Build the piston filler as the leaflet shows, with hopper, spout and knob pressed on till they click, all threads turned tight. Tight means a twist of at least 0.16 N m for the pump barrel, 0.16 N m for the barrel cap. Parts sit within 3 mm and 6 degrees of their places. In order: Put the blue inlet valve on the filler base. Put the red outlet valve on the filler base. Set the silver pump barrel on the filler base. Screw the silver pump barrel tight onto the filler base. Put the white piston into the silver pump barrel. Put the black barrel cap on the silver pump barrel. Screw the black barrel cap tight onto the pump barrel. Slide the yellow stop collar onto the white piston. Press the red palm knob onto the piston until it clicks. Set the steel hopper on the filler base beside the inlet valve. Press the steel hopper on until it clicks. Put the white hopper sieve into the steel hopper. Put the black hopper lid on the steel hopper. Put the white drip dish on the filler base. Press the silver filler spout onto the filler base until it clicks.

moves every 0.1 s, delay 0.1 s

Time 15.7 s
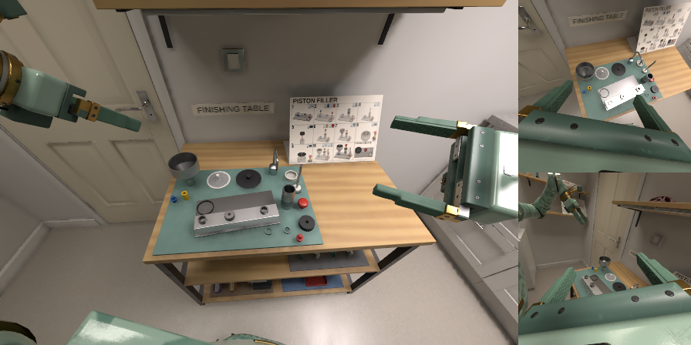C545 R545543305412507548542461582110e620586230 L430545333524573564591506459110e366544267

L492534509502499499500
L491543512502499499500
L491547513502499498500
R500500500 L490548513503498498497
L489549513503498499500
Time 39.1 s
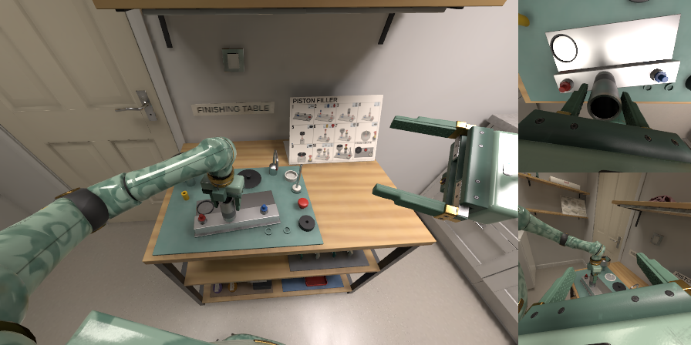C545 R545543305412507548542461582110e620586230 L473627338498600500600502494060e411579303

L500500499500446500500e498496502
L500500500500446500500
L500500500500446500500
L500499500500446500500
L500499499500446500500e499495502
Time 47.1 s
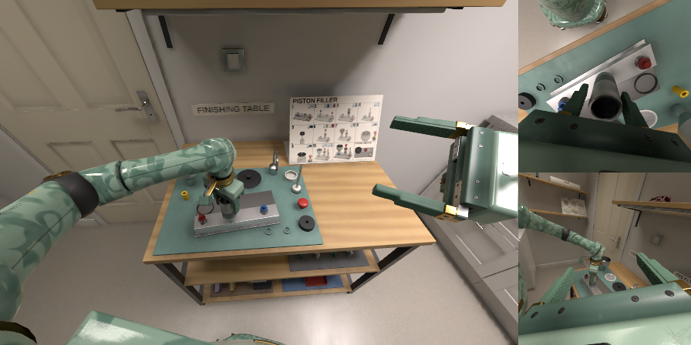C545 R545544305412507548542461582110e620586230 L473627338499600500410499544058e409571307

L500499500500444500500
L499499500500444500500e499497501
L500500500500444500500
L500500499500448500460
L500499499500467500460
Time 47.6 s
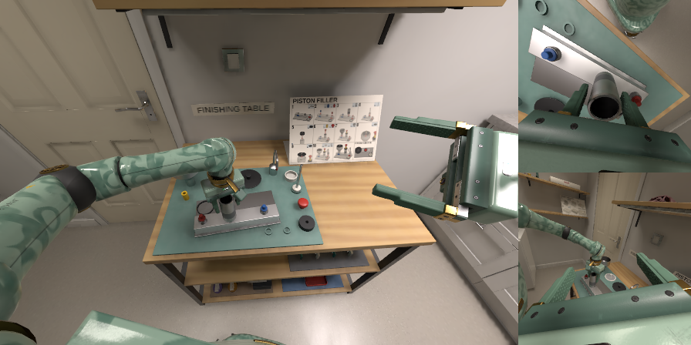C545 R545544305412507548542461582110e620586230 L473627338498600500416499445058e408568308

L500499499500492499460
L500499499500522499490
L500499499500545500490
L500499499500555500490
L500499499500557500500
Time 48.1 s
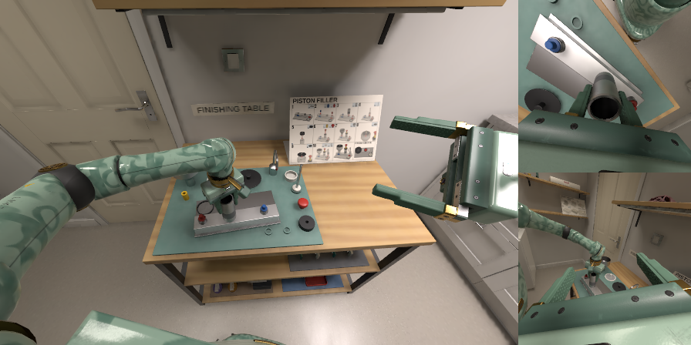C546 R545544305412507548542461582110e620586230 L473627338499600500414499449046e408568308

L500499500500557500500e501508497
L500499500500556500500
L500499500500556500500
L501499499500556500500
L501499499500556500500
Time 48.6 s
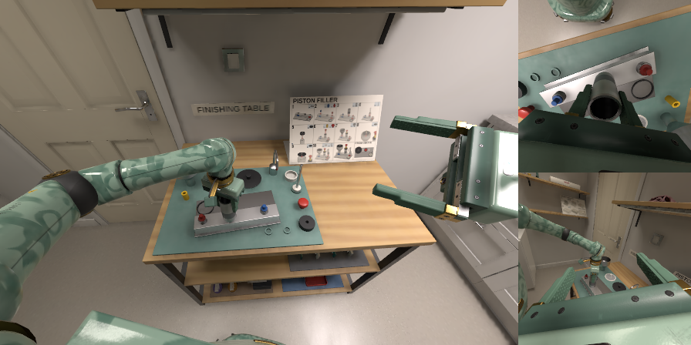C545 R545543305412507548542461582110e620586230 L473627338499600500412499548046e408571307

L501499499499557500500
L501499499499557500500e502508497
L501499499499556500500
L501499499499556500500
L501499499499557500500
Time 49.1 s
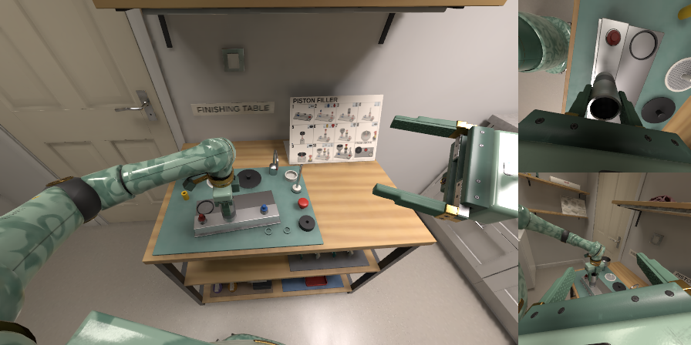C546 R545543305412507548542461582110e620586230 L473627338499600501497499600046e409574305

L501499499499557500500
L501499499499556500500
L501499499499556500500e503507496
L501499498499556500500
L500499498500557500500
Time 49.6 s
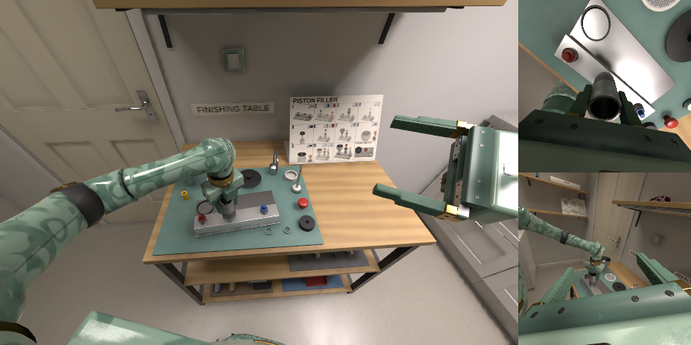C546 R545543305412507548542461582110e620586230 L473627338499600501585501553046e410577304

L500499498500557500500
L500499498500556500500
L500499498500556500500e504508497
L500499499500557500500
L500499499500557500500
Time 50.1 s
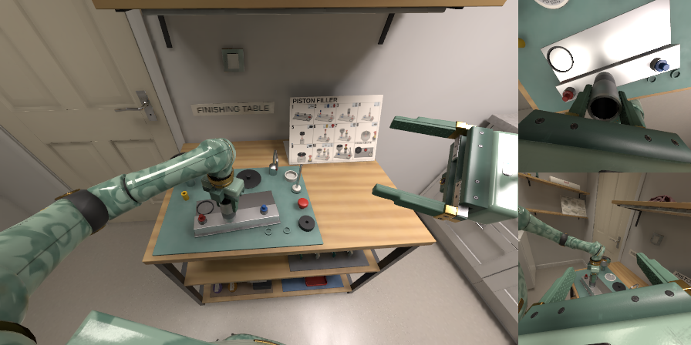C546 R545544305412507548542461582110e620586230 L473627338499600500588501453046e411581302

L500499499500556500500
L500499499500552500500
L500499499500533500500e503505497
L499499499500513500500
hold
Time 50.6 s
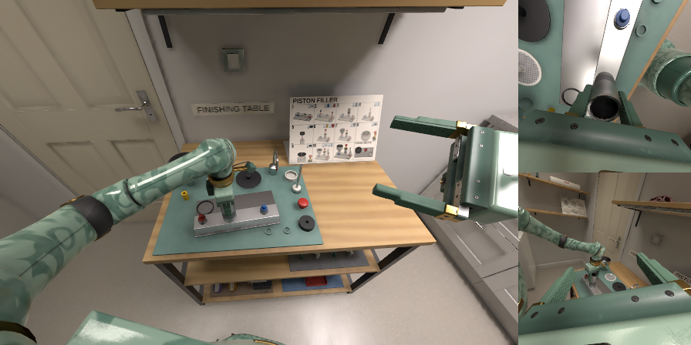C546 R545543305412507548542461582110e620586230 L473628338499600500518500402046e413583301

hold
L499499499500498500513
L499499499500494500500
L500499499500475500500
L500500500500455500500
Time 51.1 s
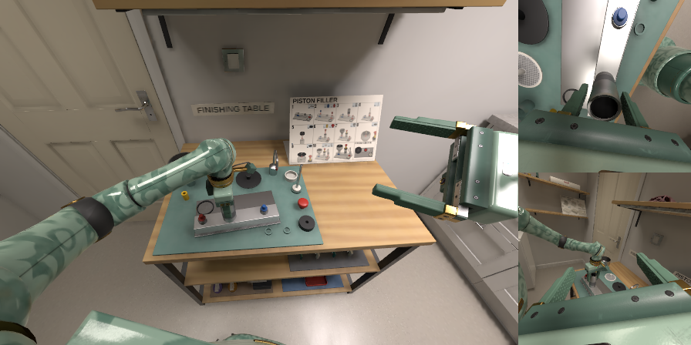C545 R545544305412507548542461582110e620586230 L473627338499600500519500402059e413584301

L500500500500445500500
L500500499500444500500e498495503
L500499499500444500500
L500499500500444500500
L500499500500444500500
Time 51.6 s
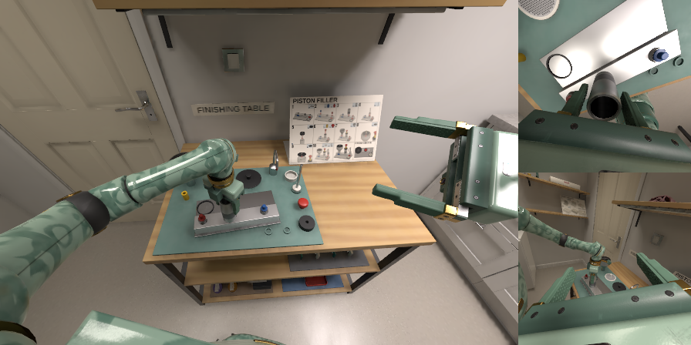C545 R545543305412507548542461582110e620586230 L473628338499600500590501457059e411580303

L500500500500444500500e499496502
L500500499500444500500
L500500499499444500500
L500499500500444500500
L500499500500444500500
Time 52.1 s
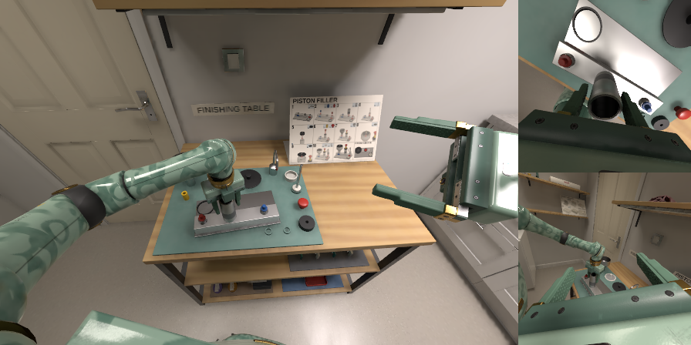C545 R545544305412507548542461582110e620586230 L473628338499600500583501556059e410577304

L500499500500444500500e499496502
L499499500500444500500
L500500499500444500500
L500500499500444500500
L500499500499444500500
